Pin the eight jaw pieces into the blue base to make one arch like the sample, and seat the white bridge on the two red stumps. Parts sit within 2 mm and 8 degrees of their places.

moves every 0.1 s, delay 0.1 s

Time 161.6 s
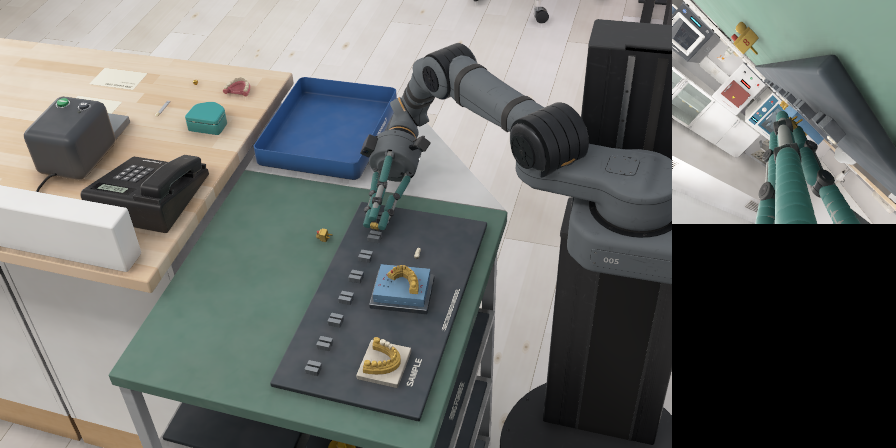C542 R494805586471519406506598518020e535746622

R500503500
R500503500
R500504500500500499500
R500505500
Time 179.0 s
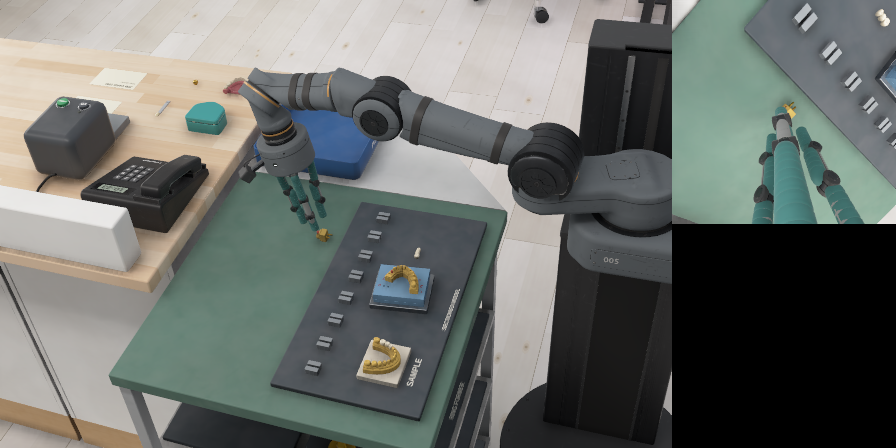C542 R463806590519598492591479464032e502731573

R503518498
R503520499
R503516499
R502508499500500501494
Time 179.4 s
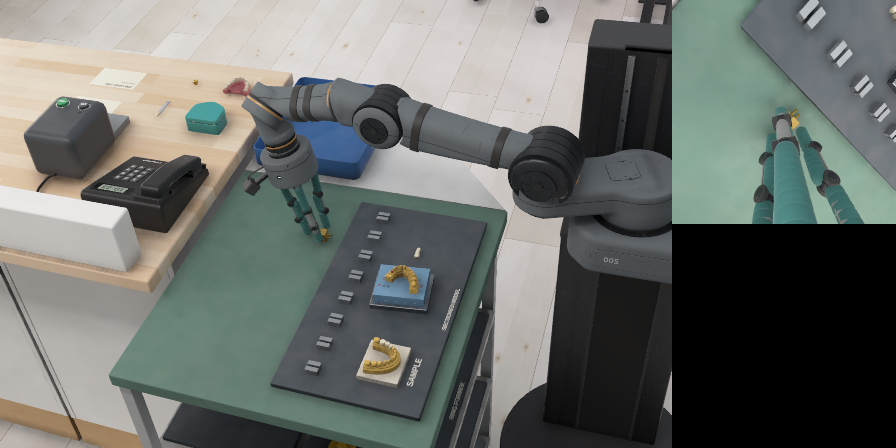C542 R464813590521597492591478465032e502734572

R501503500
R500501500
R500501500
R500500500500500500494
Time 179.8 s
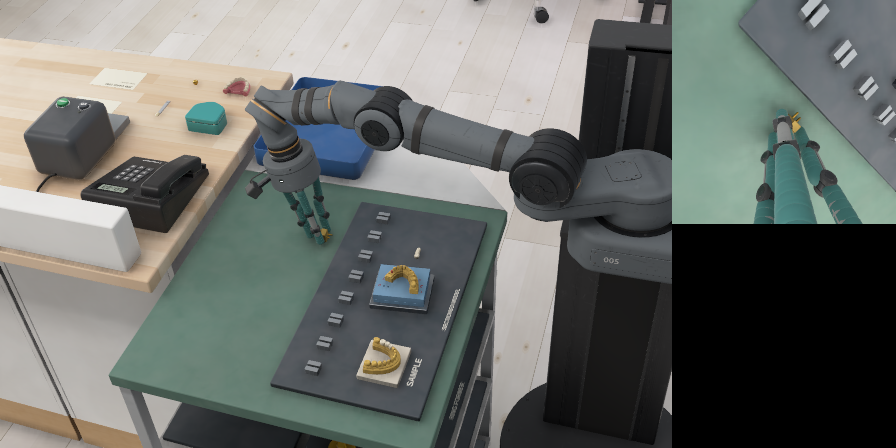C542 R465815590520598492591479465026e503735571

hold
hold
hold
R500499500500500500495
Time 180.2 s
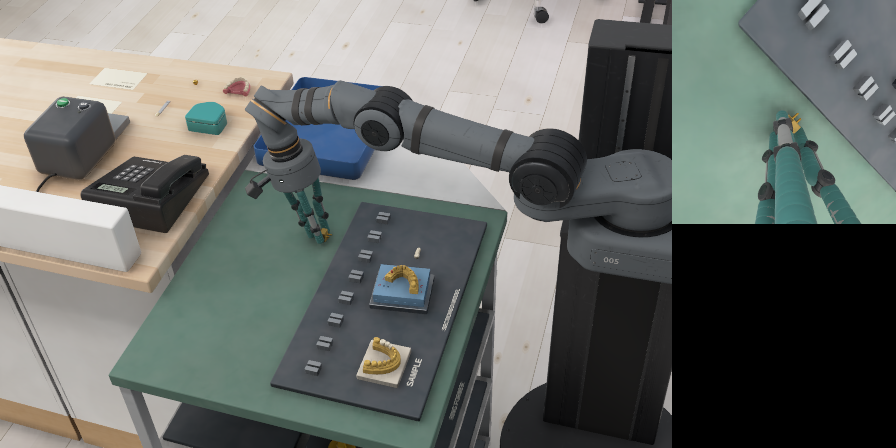C542 R465815590520598492591479465021e503735571

R500493500
R500486500
R500483500
R500485500500500499506
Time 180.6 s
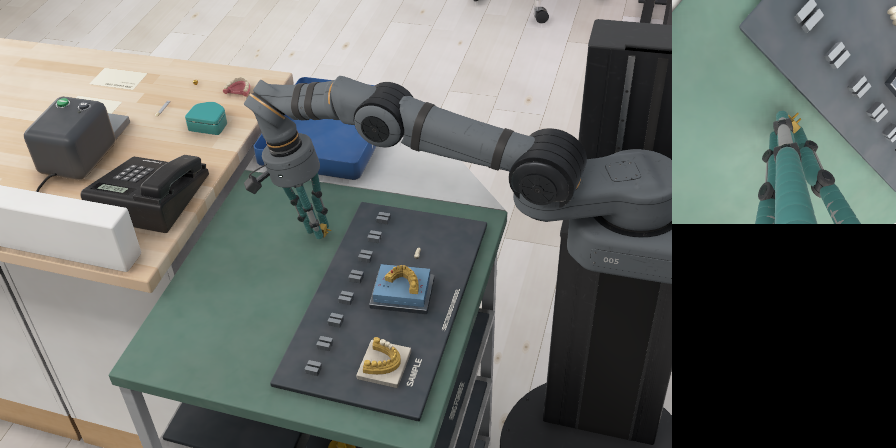C542 R465811590520598492591479465020e503732571

R500491500
hold
hold
hold
R500500500
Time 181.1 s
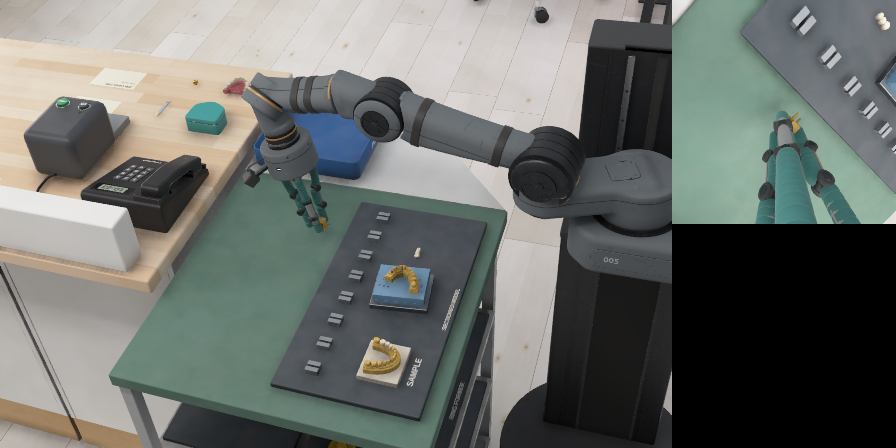C542 R465807590521598492591478465020e503730571

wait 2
R503496498496495503500e505496499
R506493496490490506500
R511493493483484510500
R514495491478479514500
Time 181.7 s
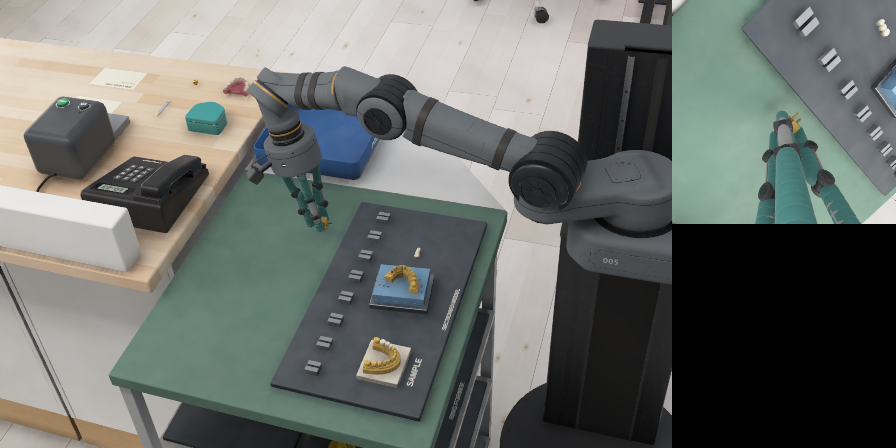C542 R466806589517598486594480473020e506728572

R515496491476477518500
R515496490477477520500
R516497490478479522500
R516497489479479524500
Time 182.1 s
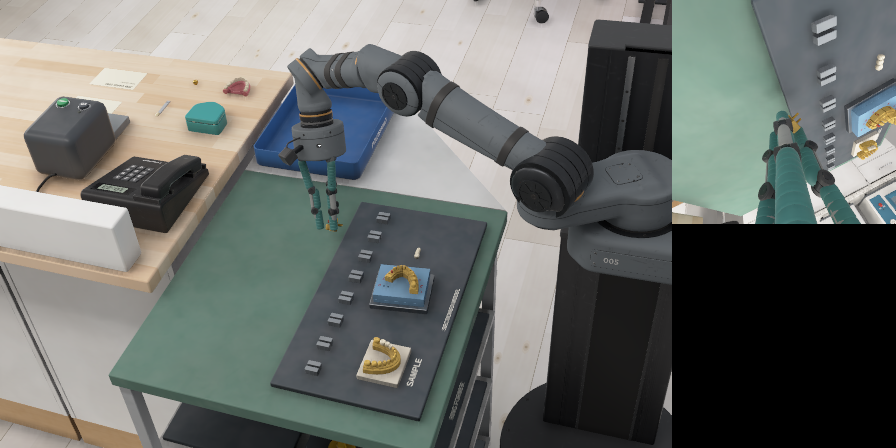C542 R472804585501591458599504510020e515722579

R515497489481480526500
R515497490482482528500
R516498489483484530500
R516498489484485531500
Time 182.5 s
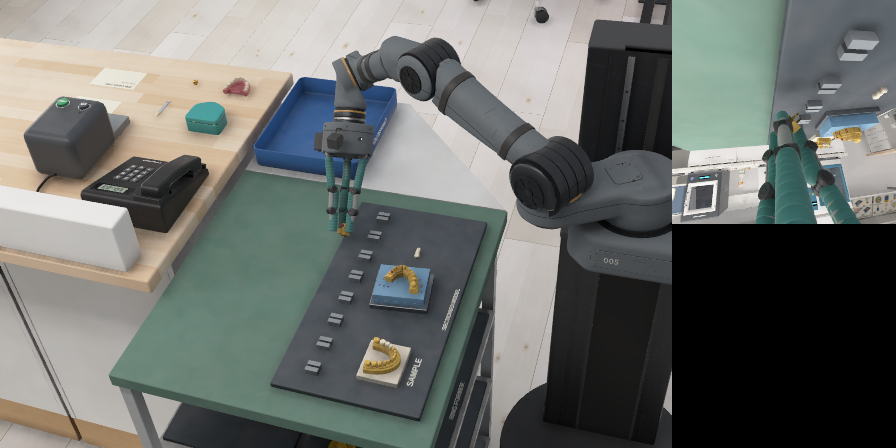C542 R479803580484572432583547531020e524723589

R515497488486487533500e515520522
R515498489487490534500e515526521
R515500488488492535500e513528522
R514502489489494534500
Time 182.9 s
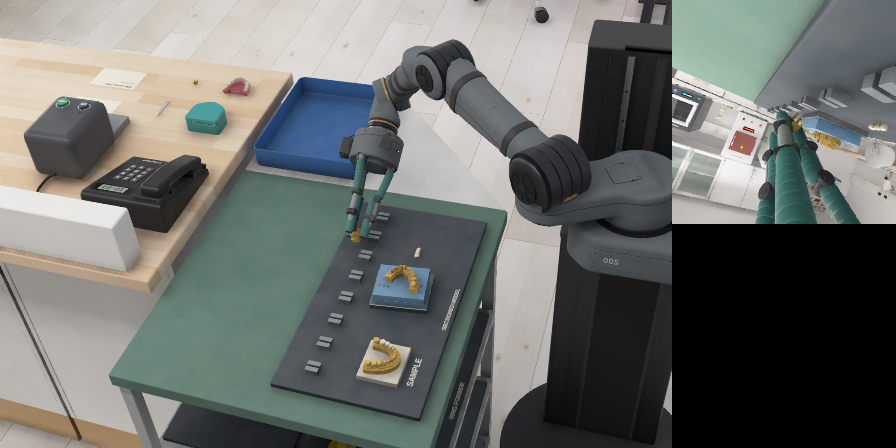C542 R485802575468544416542586529020e532731599

R509505493493496522500
R504507497497498510500
R501506498500499503500
hold
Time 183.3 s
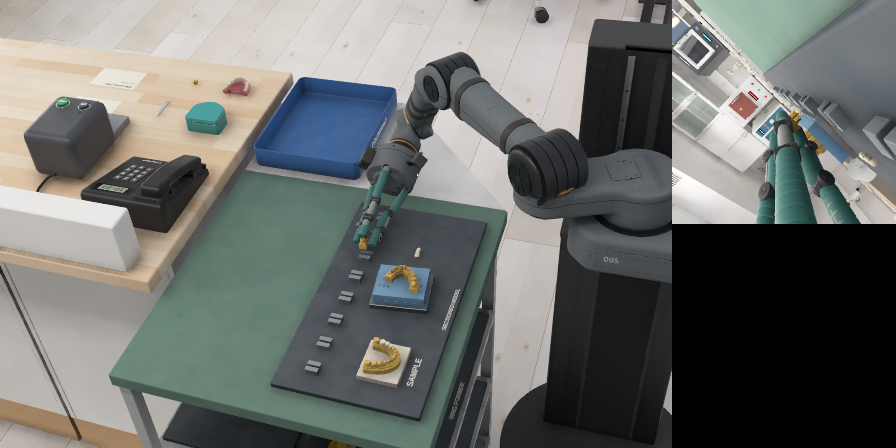C542 R489804571462522410508598520020e534741605

hold
hold
hold
hold
hold
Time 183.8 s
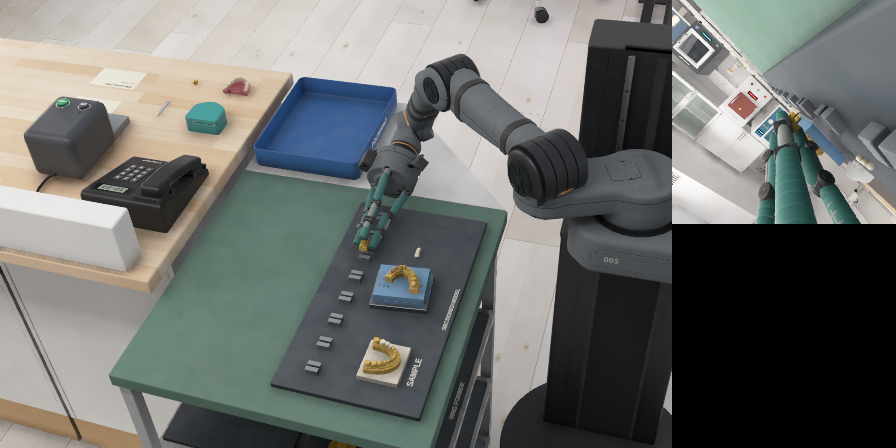C542 R489804571462522410508597521020e535742605

R500501500
R500503500
R500504500
R500504500
R500503500
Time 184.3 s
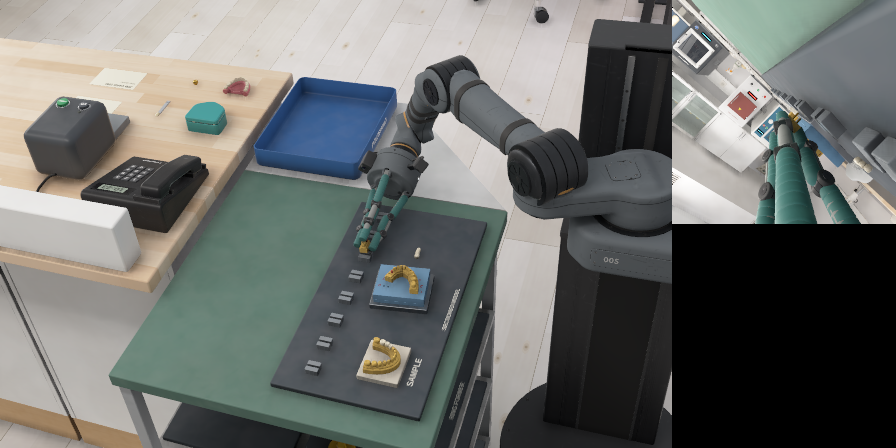C542 R489805571462522410508598521020e534743606

R500503500
R500503500
R500504500
R500505501
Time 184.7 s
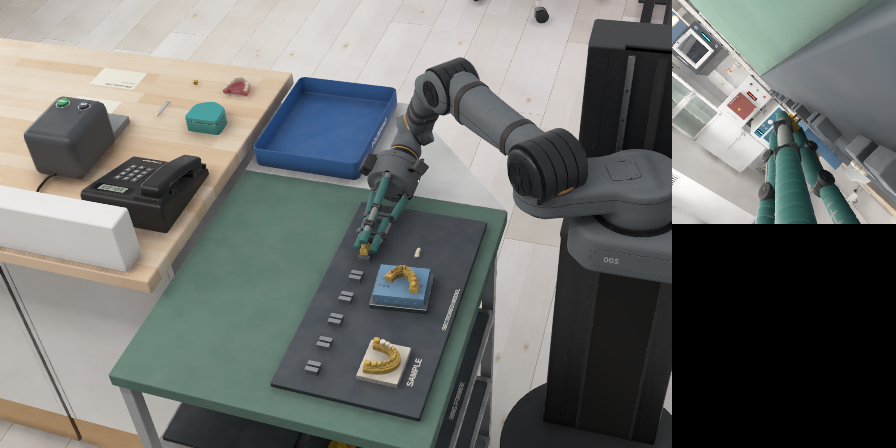C542 R489807571462522410508598521020e534744606

R500505501
hold
R500501500
hold
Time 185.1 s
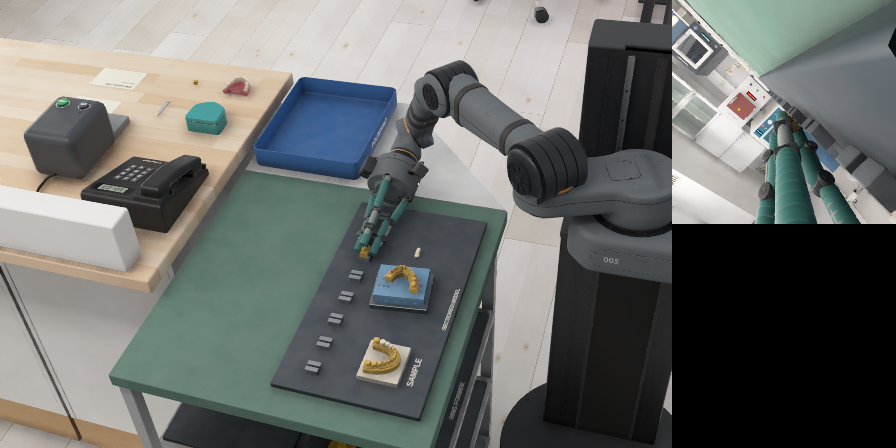C542 R489808571462522410508598521020e534745606

hold
R500500501500499500510
R500500501500499500508
hold
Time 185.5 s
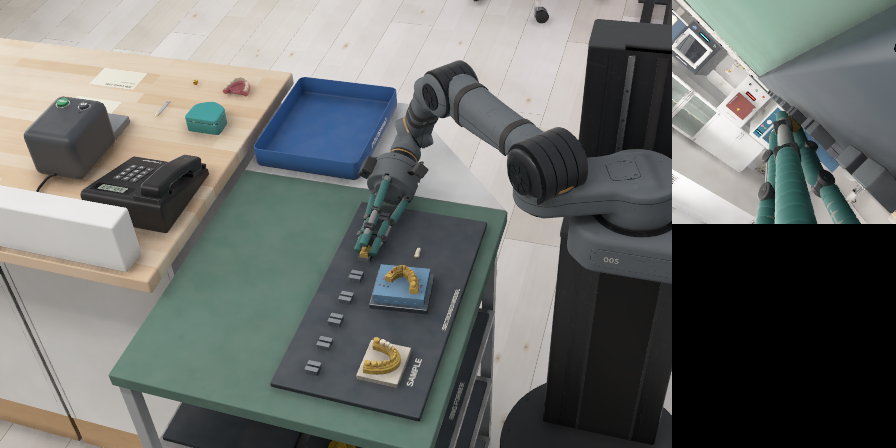C542 R489809571463522410508597521022e534746606

hold
R500500499
hold
R500499500
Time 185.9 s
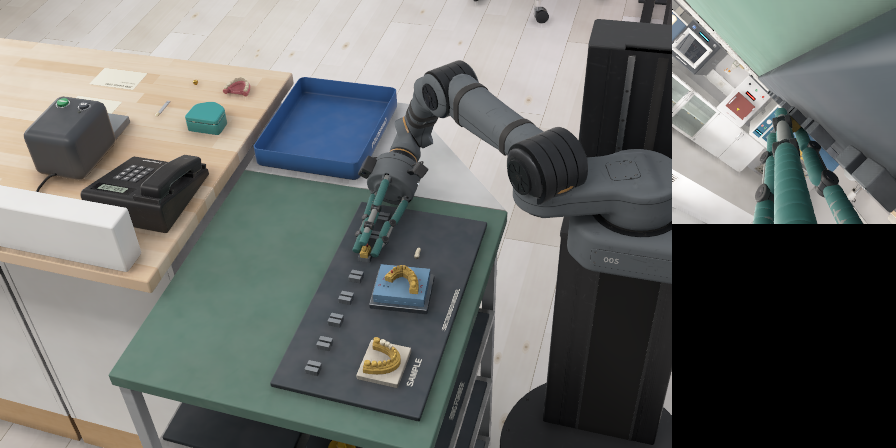C542 R489809571463522410508597521028e534746606

R500492500
R500484500502500501500
R500481500510497507500
R500482499518494513500
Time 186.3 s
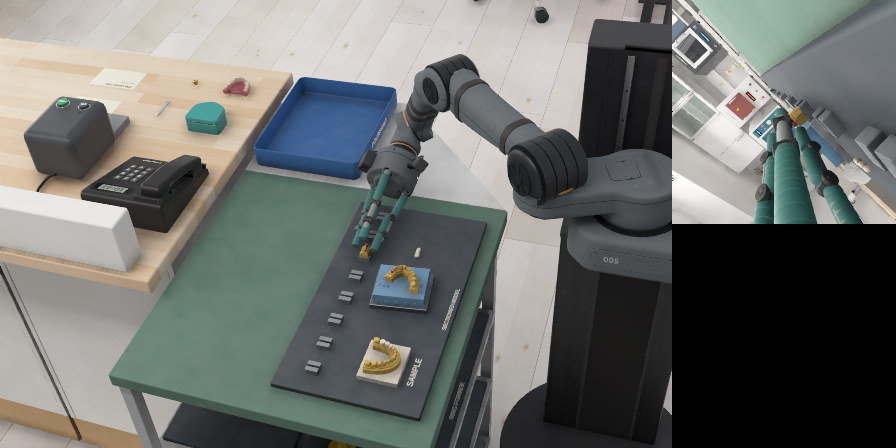C542 R489804571462525411506597524028e534742605

R500488498525490517500
R499494498529487519500
R499497498530483520500
R500499499530481518500
